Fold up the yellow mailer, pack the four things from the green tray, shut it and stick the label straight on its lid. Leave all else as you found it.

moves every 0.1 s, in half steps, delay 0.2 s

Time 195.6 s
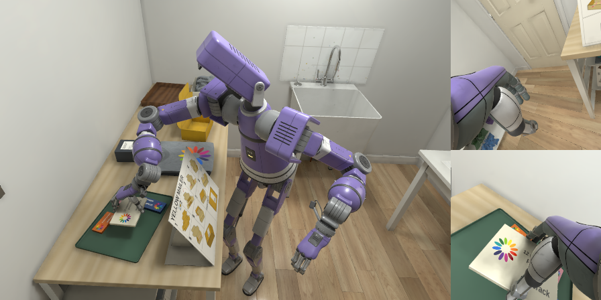C537 R402723444498600495400498501096t515489623i521604625m504604625r487603622e418657520 L568719381494600494574509566041t515481624i521425625m504425625r488425622e633676459

R501494510
hold
R498500498500500498500
hold
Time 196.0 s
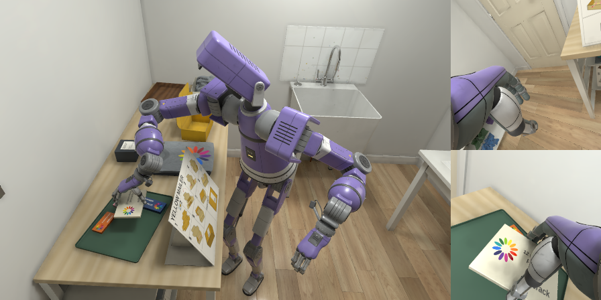C537 R402721448498600494400498492096t515489623i521604625m504604625r487603622e418655526 L568719381494600494574509566041t515481624i521425625m504425625r488425622e633676459

Rt498522504r501495501
B499500499
B497500493
B492500482
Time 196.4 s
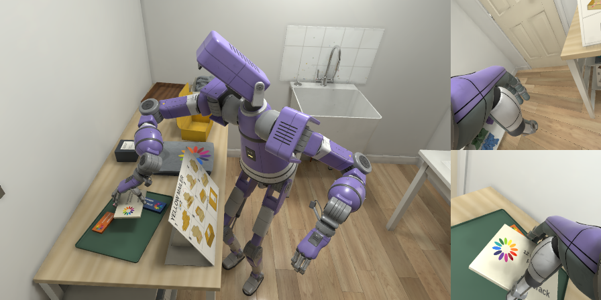C537 R402721448499600494400499492096t515488623i521604625m504604625r488603622e418655526 L568719381494600494575509566041t515481624i521425625m504425625r488425622e633676459

B485499468
B479499455
B474499444
R502498502 B470500435
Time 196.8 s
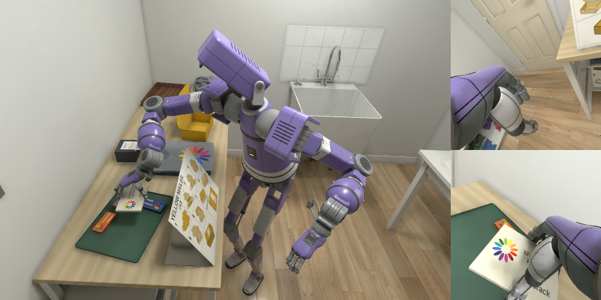C537 R402721464499600495400499500096t514488623i521604625m504604625r488603622e425655540 L562719383493600495580508560041t515481624i521425625m504425625r488425622e633676455

B467500427
B465501422
Rt500522504i500489503r500495501 B464501420
B464500421
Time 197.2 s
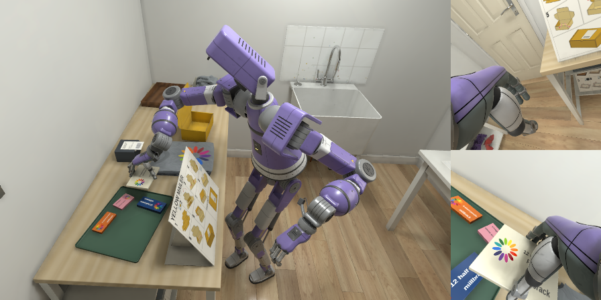C537 R408721501497600495402499521096t514488623i521604625m504604625r488603622e445655571 L548719390493600496590508542041t515481624i521425625m504425625r488425622e632676446

B465500424
B468500429
B471500437
B476500448
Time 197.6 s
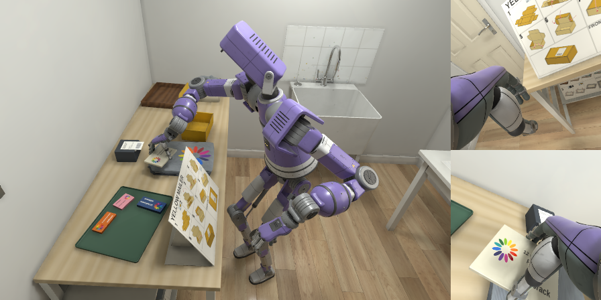C537 R423721540496600495409499542096t514488623i521604625m504604625r487603622e475655600 L535719401492600498597508521041t515481624i521425625m504425625r488425622e629676436

R497502499502500499500 B481500459
B488499472
B493499484
R497500499
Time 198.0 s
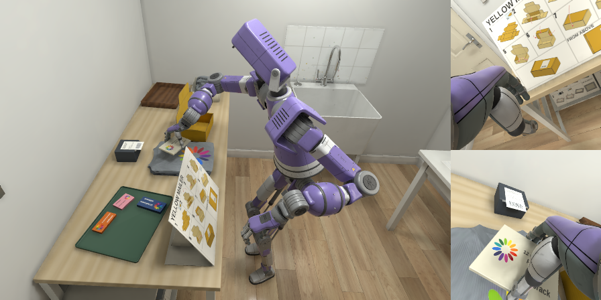C537 R436720560496600496415498553096t514488623i521604625m504604625r487603622e494655613 L529719407492600499599509509041t515481624i521425625m504425625r488425622e627676431

Rt501522504
hold
hold
hold
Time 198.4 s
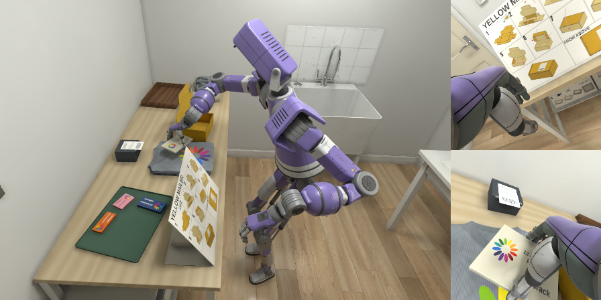C537 R436721561496600497415498553096t515489623i521604625m504604625r487603622e495655614 L528719408492600499599509508041t515481624i521425625m504425625r488425622e627676431

R529498536500488500500
R555496572500476500500
R574496593500470500500
R572496592500470500500
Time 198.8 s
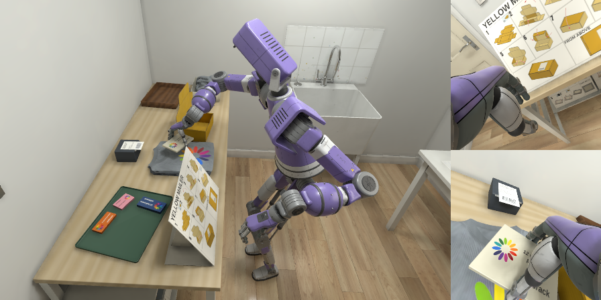C537 R441720568496600497411498546096t516489623i521604625m504604625r487603622e503653621 L528719408492600499599509508041t515481624i521425625m504425625r488425622e627676431

R565496591500472500500
R557498594500474500500
R544498599499480498500
R533498604499488498500
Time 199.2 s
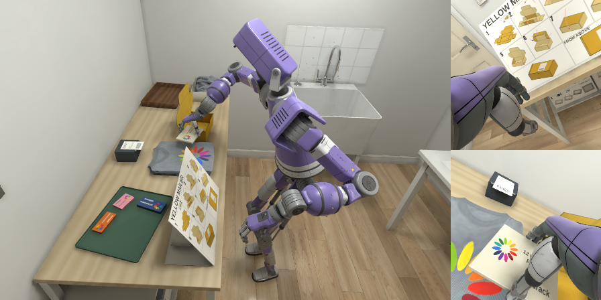C537 R455719587496600496404498527096t516489623i521604625m504604625r487603622e526645637 L528719408491600499599509508041t515481624i521425625m504425625r488425622e627676431

R518498611498494501500t498522504i500490503m501495500r500494501
R510502611500496500500
R504502615500496500500e554480507
R503502613
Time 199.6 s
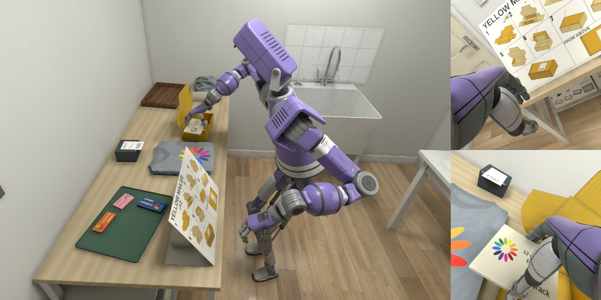C537 R460720609497600495402498521096t515488623i521604625m504604625r487603622e543637641 L528719408491600499599509508041t515481624i521425625m504425625r488425622e627676431

R503508604500498500500
R504524587500498500500
R502550553
R501576525
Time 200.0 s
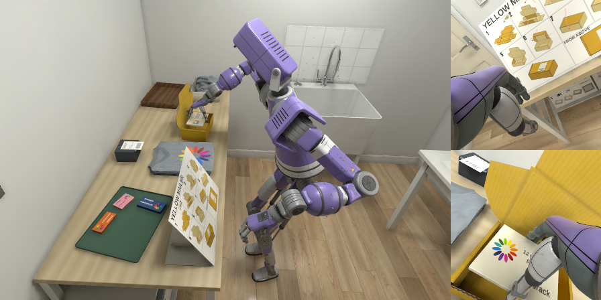C537 R461722630497600495402498518096t515488623i521604625m504604625r487603622e548634641 L528719408491600499599509508041t515481624i521425625m504425625r488425622e627676431

R500590504
R500590500
R499570498
R500548500
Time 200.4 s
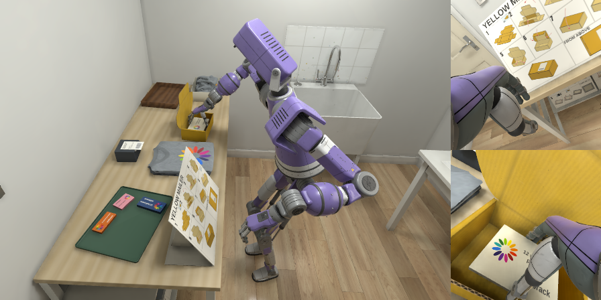C537 R461739633497600495402498518096t515488623i521604625m504604625r487603622e540640640 L528719408492600499599509508041t515481624i521425625m504425625r488425622e627676431

R502524499
R502508499
hold
hold
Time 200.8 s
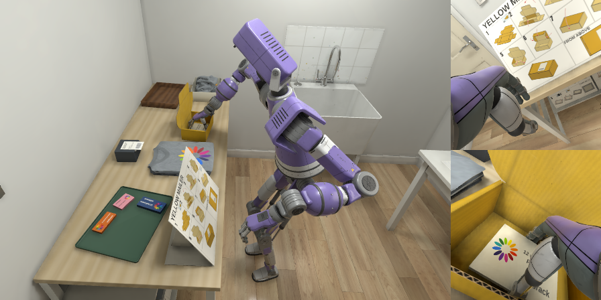C537 R461745633497600495402498518096t515488623i521604625m504604625r487603622e536643639 L528719408491600499599509508041t515481624i521425625m504425625r488425622e627676431

R500502500t500516504i500493502m500497500r500495501
Rt500505502i500498501m500499500r500498500
Rt500499500i500501500m500501500r500501500
Ri500502499m500502500r500502500
Rt500499499i500502499m500502500r500503500
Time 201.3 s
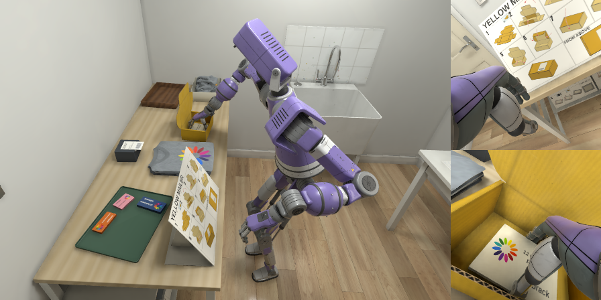C537 R461746633497600495402498519096t515487622i521604625m504604625r487603621e536643639 L528719408491600499599509508041t515481624i521425625m504425625r488425622e627676431

R500500500t500498499i500502499m500503500r500503500
Rt499496498i500503499m500503499
Rt500498499i500502499m500503499
Ri500502499m500503498r500504498
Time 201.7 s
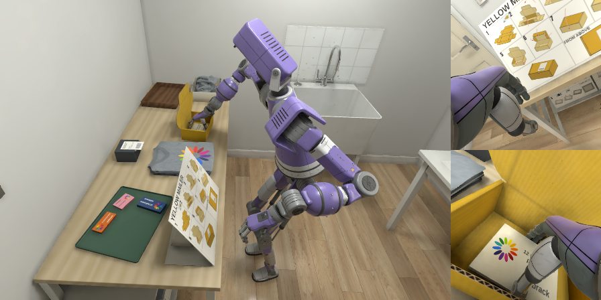C537 R461746633497600495402498518096t515485621i521607623m504607625r487607621e536643639 L528719408491600499599509508041t515481624i521425625m504425625r488425622e627676431

Rt500500499m500502499
hold
hold
Rt501499498
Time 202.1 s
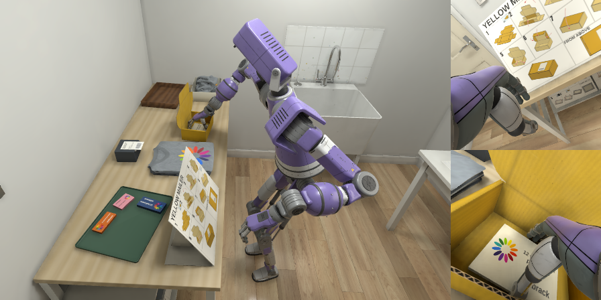C537 R461746633497600495402498518096t515484621i521609622m504610623r487610620e536643639 L528719408491600499599509508041t515481624i521425625m504425625r488425622e627676431

Rt500499499
R500496500t500499500
R500474500t500500501
R500446500t500501501
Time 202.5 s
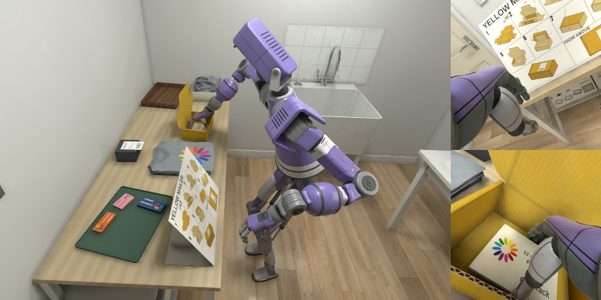C537 R461746633497600495402498518096t515483620i521610622m504610623r487611619e536643639 L528719408491600499599509508041t515481624i521425625m504425625r488425622e627676431

R498418501
R501404497t500501501i500499501m500499501r500498501
R500412481t500504501i500496501m500498500
R499430461502500499500t500502501i500496502m500498501e534486502
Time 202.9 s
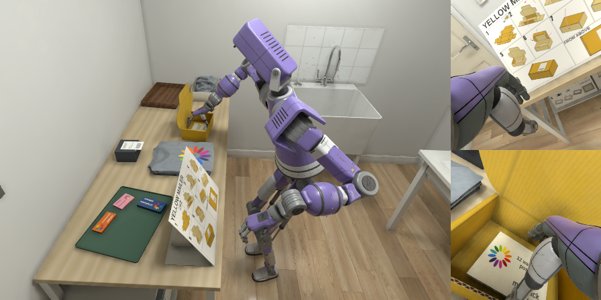C537 R461733633497600495402498519096t515484621i521610622m504610623r487611619e544637641 L528719408491600499599509508041t515481624i521425625m504425625r488425622e627676431

R495460430502502499500t500504501m500499500r500497501
R494482405503502498500t500508502i500496501m500498500r500495501
R494494394503502498500t500503501i500497501m500496501
R493496392503504498500i500497501r500495501
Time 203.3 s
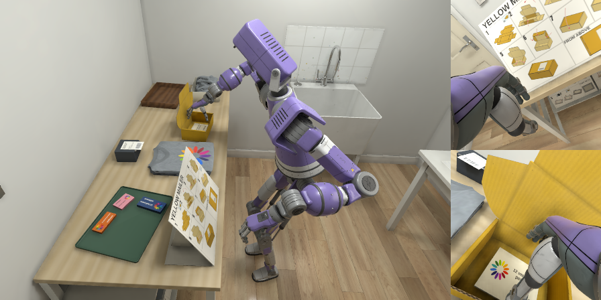C537 R461721623497600496402498520096t515488623i521606624m504608624r487608621e547636641 L528719408491600499599509508041t515481624i521425625m504425625r488425622e627677431

R493496392503504498500t500500501i500497500
R489496394503504498500t500505501i500494501m500495501r500495500
R479500400501508497500i500496500m500494500
R467502403501514497500t500506500i500496500r500496500
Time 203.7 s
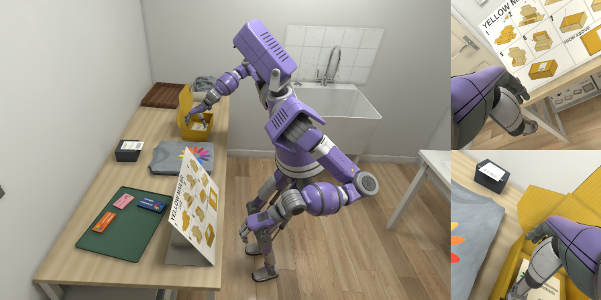C537 R459720601499600499402499522096t515491624i521600625m504604625r487602622e535641639 L528719408492600499599509508041t515481624i521425625m504425625r488425622e627677431

R450504411502522499500t500504500i500497500m500495500r500496500e391536452
R441504414500526500500i500499500m500499500r500494500e387534438
R434506419500528500500t500509501i500495500m500496500e391530429
R431508418500530500500t500505500m500495500r500497500e396532418
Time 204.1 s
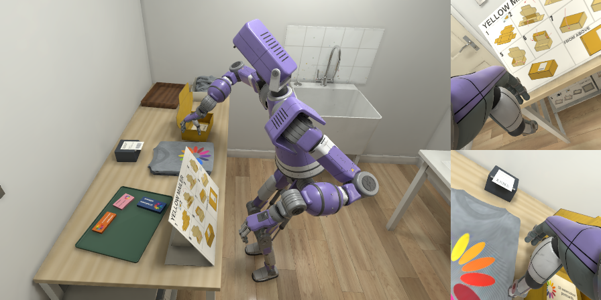C537 R451720581500600500406500534084t515498624i521596625m504598625r487596622e514648630 L528719408491600499599509508041t515481624i521425625m504425625r488425622e627676431

R429506419500530500500t500504500m500495500r500497500e404528409
R432504424500528500500i500497500m500495500r500497500
R458504451t500503500i500497500m500499500
R487502482501506502500t500501500i500499500m500498500
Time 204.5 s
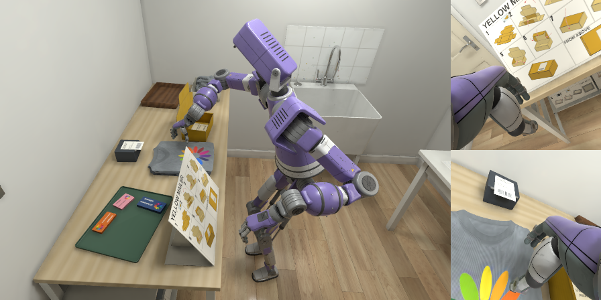C537 R437721565500600499415501553073t515504625i521591625m504593625r487591622e494654612 L528719408492600499599509508041t515481624i521425625m504425625r488425622e627676431

Rt500505500i500498500m500498500
Rt500499500i500501500
B501500501
Ri500501500 B504501507
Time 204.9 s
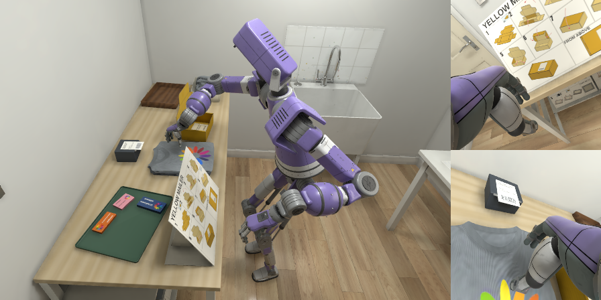C537 R433722561500600500418500558068t515507625i521588625m504590625r487590622e492655609 L528719408491600499599509508041t515481624i521425625m504425625r488425622e627676431

B509501518
B516502533
B522504546
B528505556
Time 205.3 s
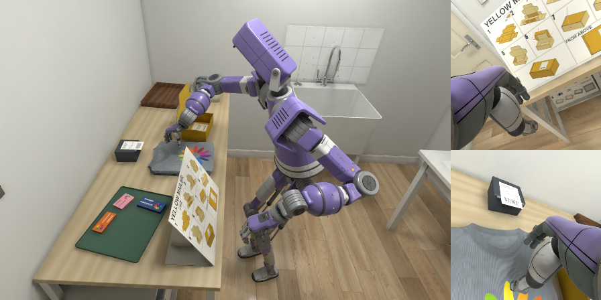C537 R430721555499600500416500555070t515505625i521589625m504589625r487590622e484655604 L530719406491600499599509512041t515481624i521425625m504425625r488425622e628676433

B532506565
B536507574
R497502499 B537508577
B539508580
